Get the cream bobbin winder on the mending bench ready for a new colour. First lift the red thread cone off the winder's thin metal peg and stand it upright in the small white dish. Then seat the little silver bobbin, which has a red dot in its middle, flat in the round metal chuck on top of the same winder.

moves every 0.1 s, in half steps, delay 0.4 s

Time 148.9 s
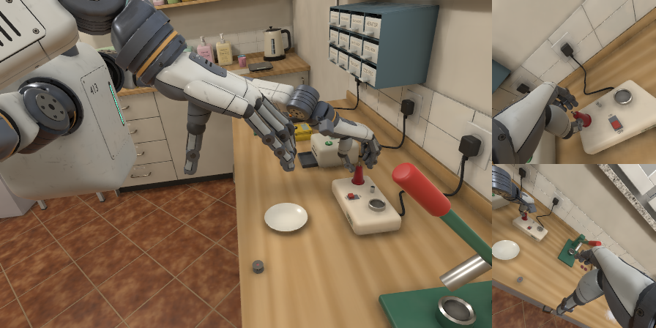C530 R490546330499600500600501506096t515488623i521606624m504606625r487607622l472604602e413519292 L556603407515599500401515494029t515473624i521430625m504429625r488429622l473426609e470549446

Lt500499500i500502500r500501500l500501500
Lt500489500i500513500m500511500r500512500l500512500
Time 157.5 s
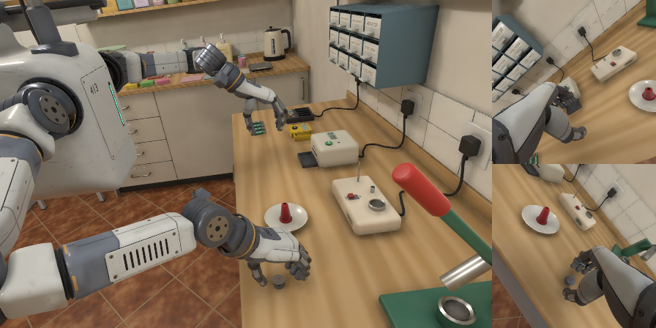C530 R498618345502600501590498544044t515518624i521576625m504576625r488577622l473579609e423554295 L502581432505600500400505493055t515488624i521418625m504418625r487417622l473416609e453543496

hold
R500496500t500512500i500488500m500489500r500488500l500488500
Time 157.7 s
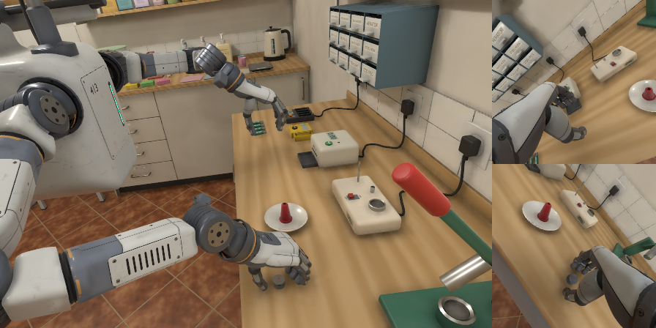C530 R498620345502600500590498545044t515517624i521576625m504576625r488577622l473579609e423555295 L502581432505600500400505493055t515488624i521418625m504418625r487417622l473416609e453543496

R500492500
R500492500t500511500i500488500m500488500r500487500l500489500
Rt500510500m500490500r500494500
Rt500503500i500495500m500496500r500494500l500495500
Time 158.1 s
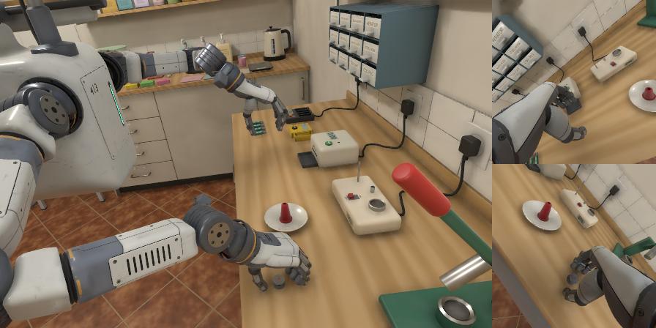C530 R498620345502600500590498545044t515517624i521576625m504576625r488577622l473579609e423555295 L502581432505600500400505493055t515488624i521418625m504418625r487417622l473416609e453543496

Rt500499500i500499500m500499500r500495500l500494500
Rt500503498i500498499m500499499
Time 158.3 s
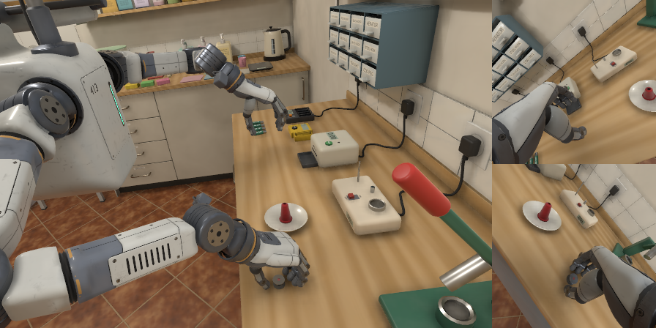C530 R498619345502600500590498544024t515527624i521566625m504567625r488566622l473568609e423554295 L502581432505600500400505493055t515488624i521418625m504418625r487417622l473416609e453543496

Rt501508497i500496498m500498498
Rt501511497i500495499m500497499
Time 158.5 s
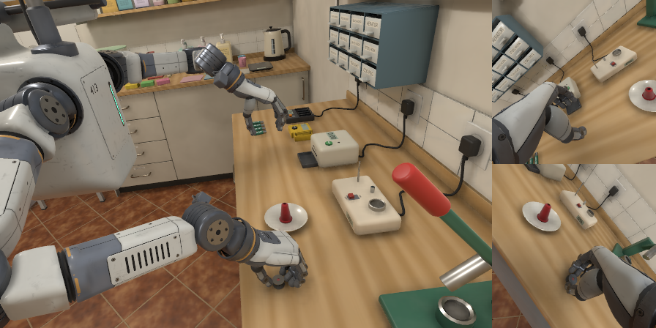C530 R498619345502600500590498544018t515530624i521563626m504563625r488563622l473565609e423554295 L502581432505600500400505493055t515488624i521418625m504418625r487417622l473416609e453543496

R500496500t500507498i500497499
R500480500t500505499r500499500
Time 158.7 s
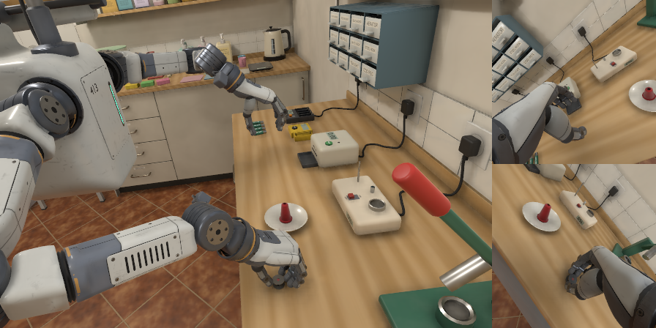C530 R498619345502600500590498544018t515529625i521561625m504563626r487559622l472561609e423554295 L502581432505600500400505493055t515488624i521418625m504418625r487417622l473416609e453543496

R504458501t499503499m501495498
R510440507
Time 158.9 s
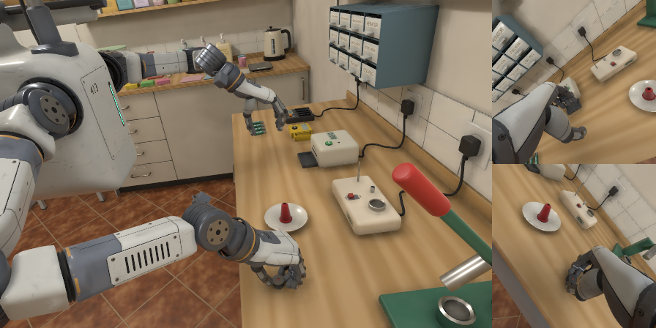C530 R498619345502600500590498544015t516531624i521560625m504563625r488558622l473559609e423554295 L502581432505600500400505493055t515488624i521418625m504418625r487417622l473416609e453543496

R519430514500502500500t499504499
R540432525502506501500
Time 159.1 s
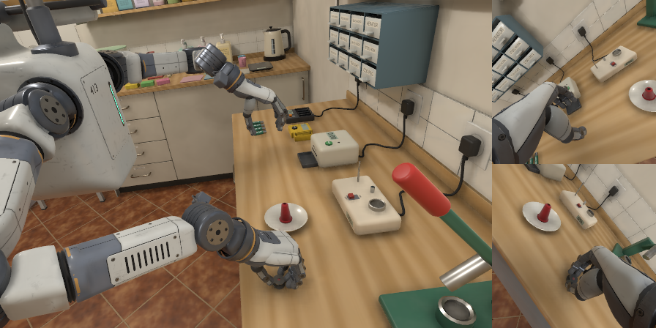C530 R498619345502600500590498544014t516533623i521560625m504564626r488558622l473559609e423554295 L502581432505600500400505493055t515488624i521418625m504418625r487417622l473416609e453543496

R560444538502510501500
R574464546500514500500
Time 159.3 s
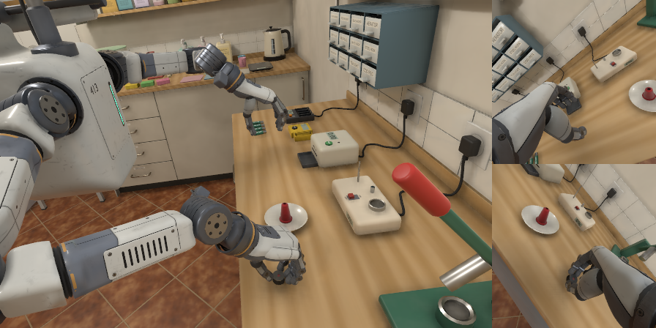C530 R498614345502600500590498544014t516532624i521559624m504563626r488557622l473559609e423552294 L502581432505600500400505493055t515488624i521418625m504418625r487417622l473416609e453543496

R581480550500516500500
R584486552500518500500
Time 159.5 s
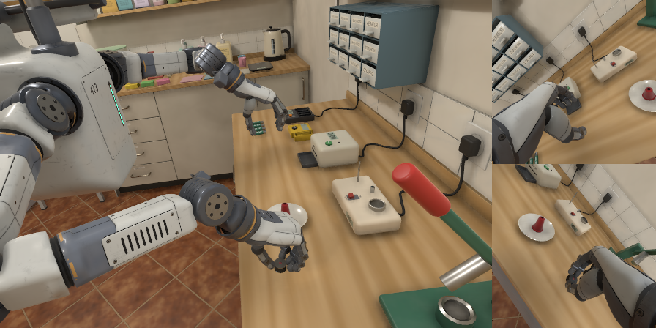C530 R500607347502600500590498544014t515532624i521559624m504563625r488557622l473559609e425551294 L502581432505600500400505493055t515488624i521418625m504418625r487417622l473416609e453543496

R584488552500518500500t500507498
R582490553500518500500t500508498
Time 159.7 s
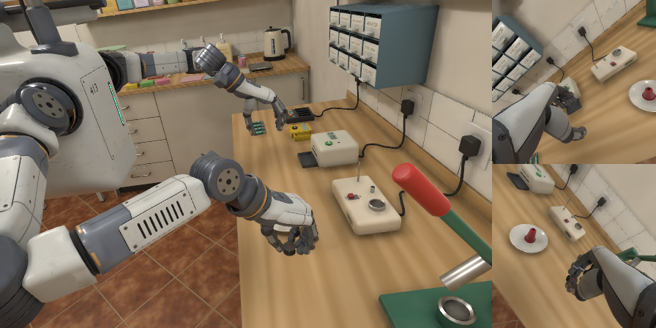C530 R507601351502600501591498541015t515531624i521559624m504563625r488557622l473559609e431556298 L502581432505600500400505493055t515488624i521418625m504418625r487417622l473416609e453543496

R583490551500518500500t500509498i499498500m500495498
R584490552501518498500i499497500l500499500
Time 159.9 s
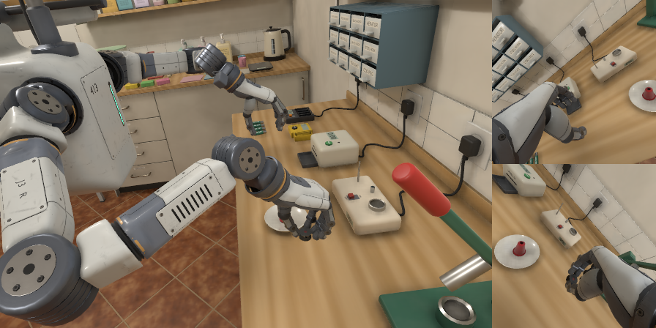C530 R515598356501600501594498535015t515531624i521559624m504563625r488557622l473559609e440562305 L502581432505600500400505493055t515488624i521418625m504418625r487417622l473416609e453543496

R583490551499518497500m500494498e562472576
R581492550499518497500i500496499e558458575
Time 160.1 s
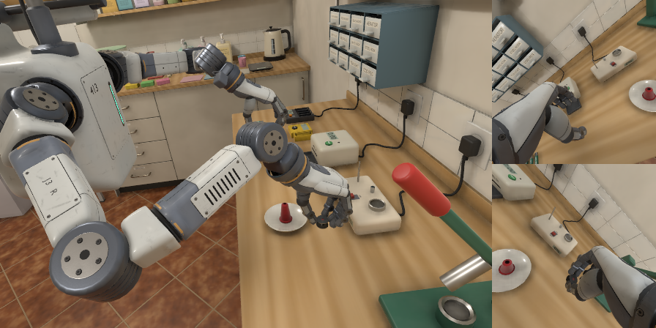C530 R527596363501600501596499527014t515532624i521559624m504563625r488557622l473559609e453565317 L502581432505600500400505493055t515488624i521418625m504418625r487417622l473416609e453543496

R579492548501516498500e551454579
R569500540501512498500e537460577
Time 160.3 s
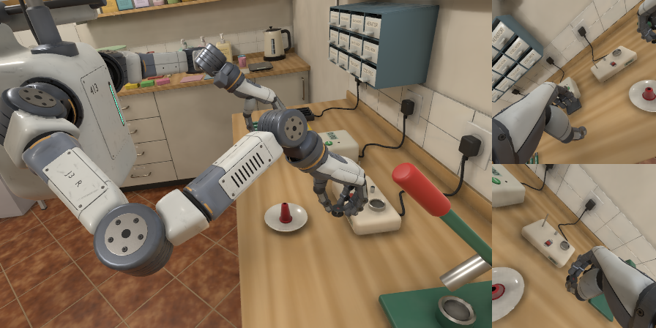C530 R533595367500600501598500522014t516532624i521559625m504563625r488557622l473559609e457564321 L502581432505600500400505493055t515488624i521418625m504418625r487417622l473416609e453543496

R555506532501508498500e527464567
R531508516e514478536
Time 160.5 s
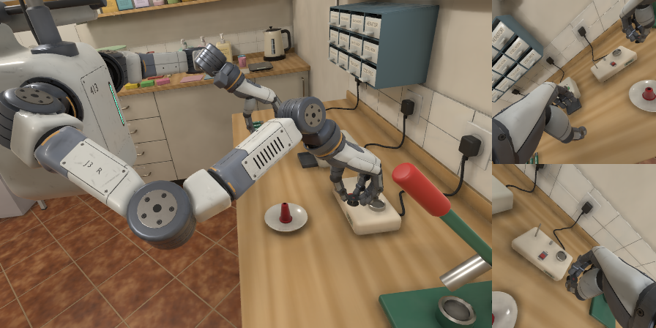C530 R542594373500600500599500516014t515533624i521559625m504563625r488557622l473559609e464561330 L502581432505600500400505493055t515488624i521418625m504418625r487417622l473416609e453543496

hold
Rt499506498i500498499
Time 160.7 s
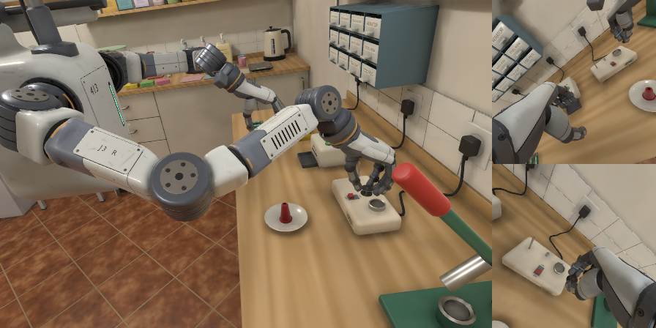C530 R551593378500600500600500510014t515532624i521559625m504563625r488557622l473558609e470556339 L502581432505600500400505493055t515488624i521418625m504418625r487417622l473416609e453543496

Rt499504499i500499499m500495498
hold
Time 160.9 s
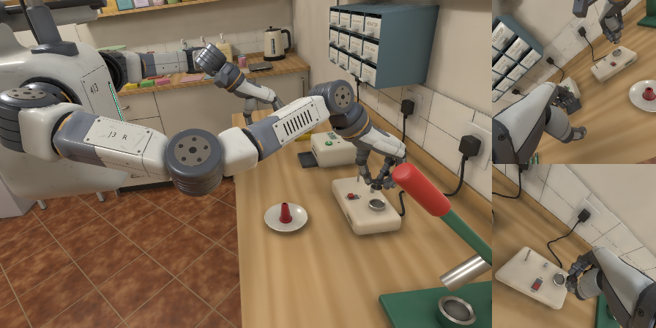C530 R557594382500600500600500507013t515532624i521559625m504563625r488557622l473558609e474552347 L502581432505600500400505493055t515488624i521418625m504418625r487417622l473416609e453542496

hold
R502520501
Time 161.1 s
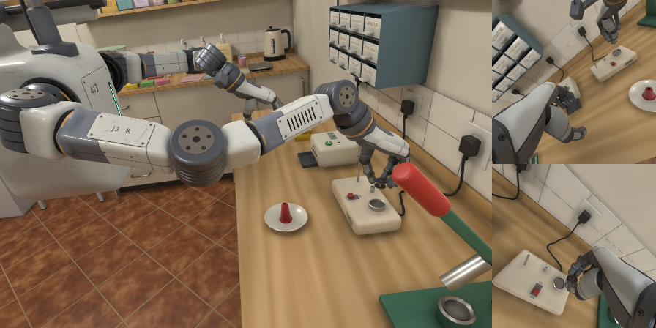C530 R558594383501600500600499506014t515532624i521559625m504563625r488557622l473558609e474551348 L502581432505600500400505493055t515488624i521418625m504418625r487417622l473416609e453543496

R501540503
R501550503
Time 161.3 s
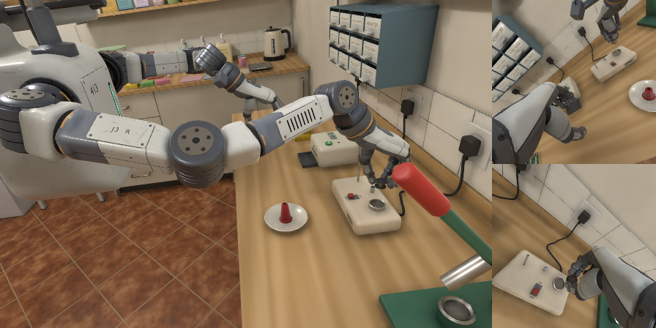C530 R558594383501600500600499506014t515532624i521559625m504563625r488557622l473558609e474551348 L502581432505600500400505493055t515488624i521418625m504418625r487417622l473416609e453543496

R502546501
R499540502
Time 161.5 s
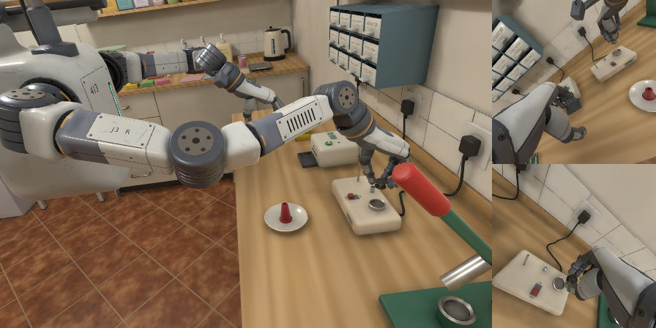C530 R558594383501600500600499506014t515532624i521559624m503562625r488557622l473558609e474551348 L502581432505600500400505493055t515488624i521418625m504418625r487417622l473416609e453543496

R499532502
R500522500
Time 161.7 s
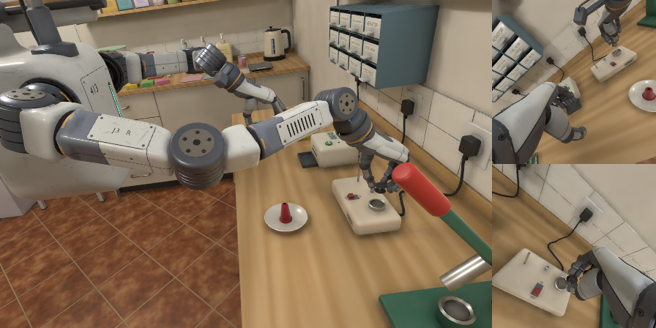C530 R559600383501600500600499506014t515531624i521559624m503562625r488557622l473558609e474553349 L502581432505600500400505493055t515488624i521418625m504418625r487417622l473416609e453543496

R500516500
Rt499506498m501495498
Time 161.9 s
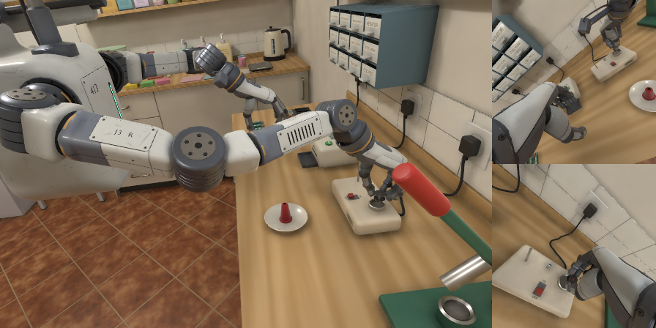C530 R559604383501600500600499506014t515531624i521559624m503562625r488557622l473558609e473554350 L502581432505600500400505493055t515488624i521418625m504418625r487417622l473416609e453543496

Rt499507498
Rt499508498i500498500
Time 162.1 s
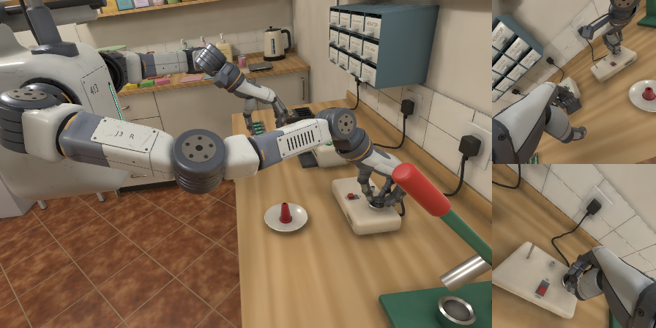C530 R559607383501600500600499506014t515531624i521559624m503562625r488557622l473558609e473556350 L502581432505600500400505493055t515488624i521418625m504418625r487417622l473416609e453543496

Rt499509498
Rt499506498m500496498
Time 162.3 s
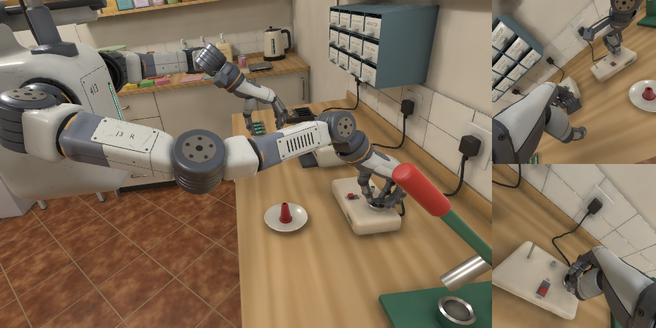C530 R559608383502600500600498507014t515532624i521559624m503562625r488557622l473558609e473556351 L501581432505600500400505493055t515488624i521418625m504418625r487417622l473416609e453543496

R501506498t500502499i500500499m500498499
R501500498t500498500i500501500m500501500r500501500l500501500
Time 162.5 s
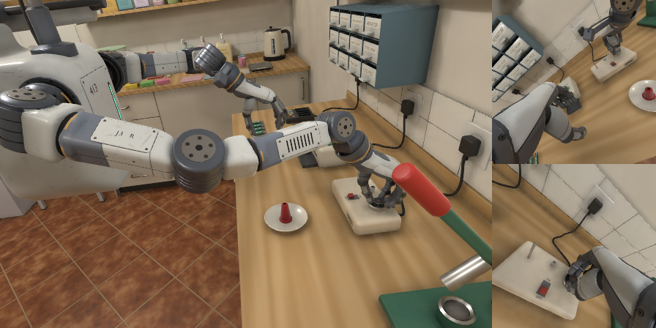C530 R559608383502600500600498507014t515532624i521559624m504562625r488557622l473558609e473556351 L501581432505600500400505493055t515488624i521418625m504418625r487417622l473416609e453543496

Rt500496500i500504500m500503500r500504500l500504500
Rt500495500i500506500m500505500r500506500l500506500
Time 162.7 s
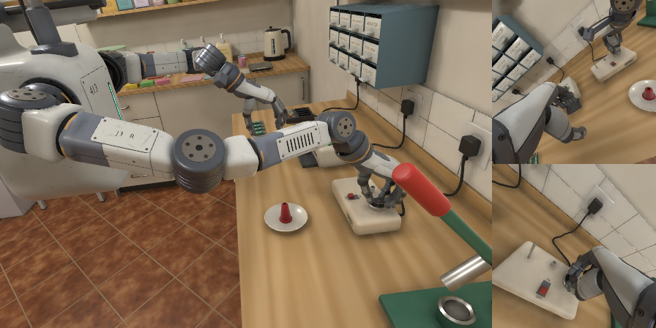C530 R559608383502600500600498507014t515532624i521559625m504563625r488557622l473558609e473556351 L501581432505600500400505493055t515488624i521418625m504418625r487417622l473416609e453543496

Rt500483500i500518500m500516500r500518500l500519501
R500496500t500481501i500521501m500519500r500523500l501520501
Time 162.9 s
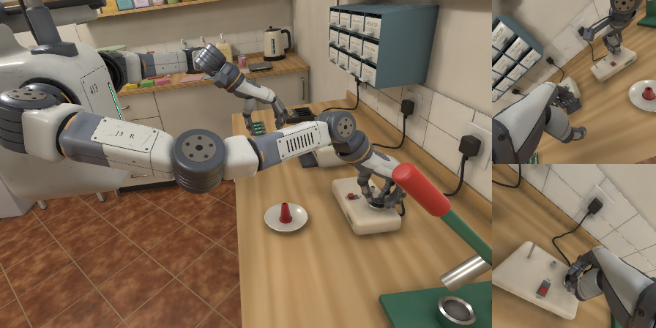C530 R559608383501600500600499506014t515532623i521559625m504563625r488557622l473558609e473556351 L501581432505600500400505493055t515488624i521418625m504418625r487417622l473416609e453543496

R500480500l499518500
R498458499i500508500r500511499l500510499
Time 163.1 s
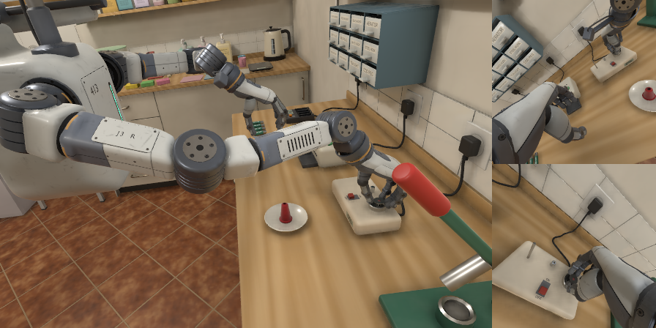C530 R559608383501600500600499506018t515530624i521560625m504564625r488558622l472560609e473556351 L502581432505600500400505493055t515488624i521418625m504418625r487417622l473416609e453543496

R494436498
R488424498
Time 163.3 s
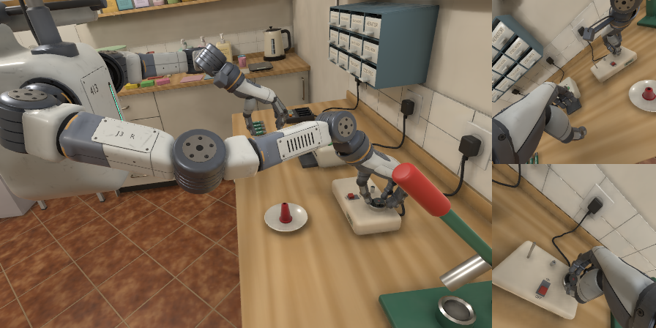C530 R559608383501600500600499506030t515524624i521567625m504570625r487565622l472567610e473556351 L502581432505600500400505493055t515488624i521418625m504418625r487417622l473416609e453543496

R469422499
R448428498
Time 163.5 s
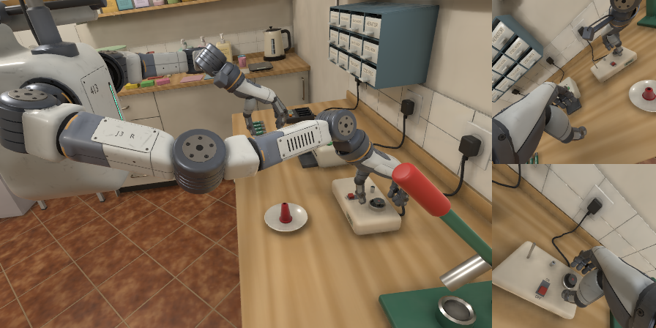C530 R559606383501600500600499506056t515512624i521581626m504583625r487581622l473581610e473555350 L502581432505600500400505493055t515488624i521418625m504418625r487417622l473416609e453543496

R437446495 L500500500
R439466495
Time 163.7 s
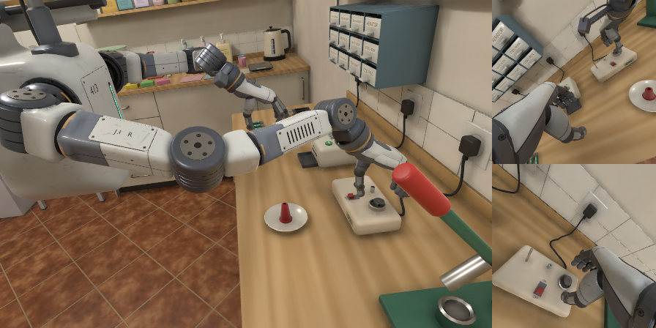C530 R558600383501600500600499506060t515509624i521584625m504585625r487585621l472586610e474553348 L502581432505600500400505493055t515488624i521418625m504418625r487417622l473416609e453543496

R463486499
R487498500
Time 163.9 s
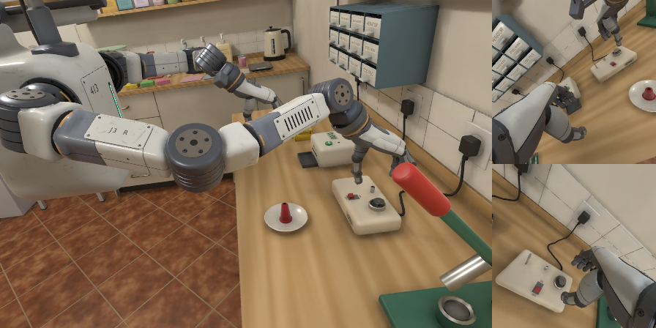C530 R555591383502600500600498506060t515509624i521584625m504585625r487585621l472586610e474551344 L502581432505600500400505493055t515488624i521418625m504418625r487417622l473416609e453543496

hold
hold
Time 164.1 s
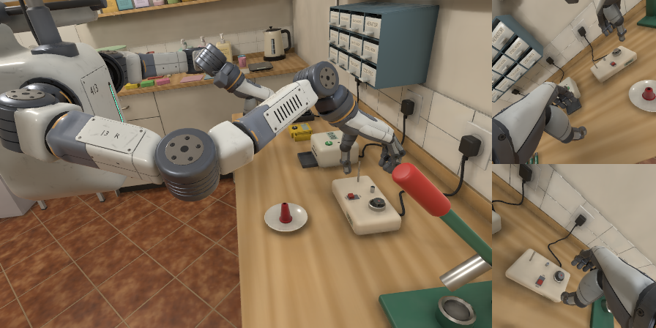C530 R549585382502600500600498506060t515509624i521584625m504585625r487585621l472586610e472550337 L502581432505600500400505493055t515488624i521418625m504418625r487417622l473416609e453543496

hold
R500500500
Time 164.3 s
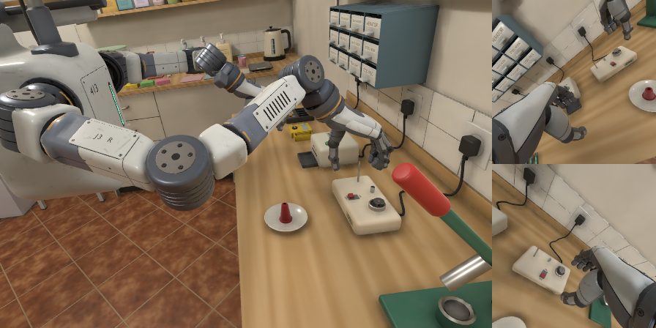C530 R544583382502600500600498506060t515509624i521584625m504585625r487585621l472586610e471550334 L502581432505600500400505493055t515488624i521418625m504418625r487417622l473416609e453543496

hold
hold
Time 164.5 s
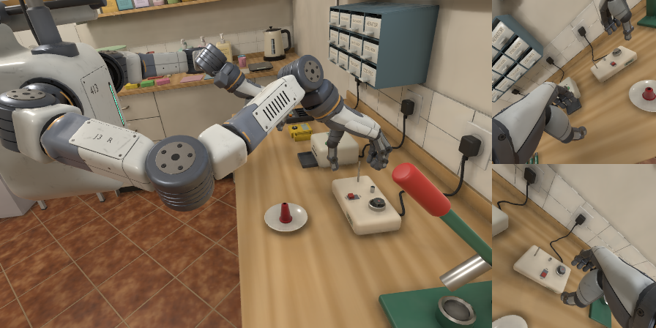C530 R544583382502600500600498506060t515509624i521584625m504585625r487585621l472586610e471550334 L502581432505600500400505493055t515488624i521418625m504418625r487417622l473416609e453543496

hold
hold
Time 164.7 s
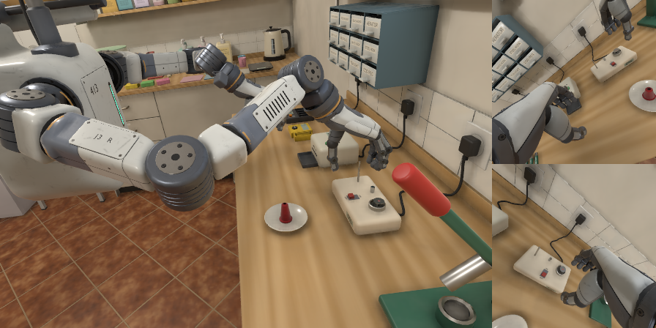C530 R544583382501600500600499506060t515509624i521584625m504585625r487585621l472586610e471550334 L502581432505600500400505493055t515488624i521418625m504418625r487417622l473416609e453543496

hold
hold
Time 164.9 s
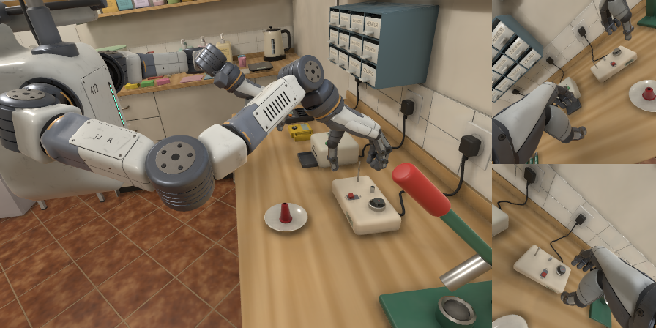C530 R544583382501600500600499506060t515509624i521584625m504585625r487585621l472586610e471550334 L502581432505600500400505493055t515488624i521418625m504418625r487417622l473416609e453543496

hold
hold
